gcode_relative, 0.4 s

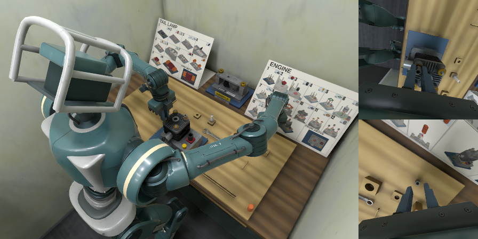R 615 -337 70, 0 0 -100, 69 -72 1, 27. L 314 11 205, 0 -1 -100, 100 -1 0, 13. Base. Camera -92 -494 947, 45 46 -77, 66 -75 -7

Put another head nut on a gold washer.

T2 G91 G1 X0.0 Y0.0 Z0.0 A0.0 B0.2 C29.7 S28.2
